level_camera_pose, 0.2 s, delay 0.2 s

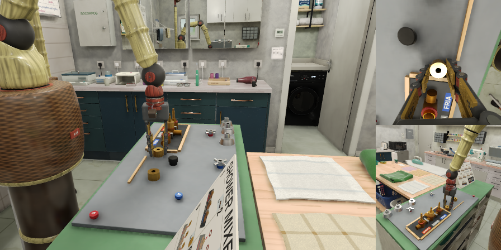R -119 390 840, 0 100 0, -100 0 -4, 36. Base. Camera 1307, -1 33 94, 100 2 0
R470597460500600500400500496036 B500500500

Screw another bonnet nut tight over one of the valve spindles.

R471594460500600500400500496027
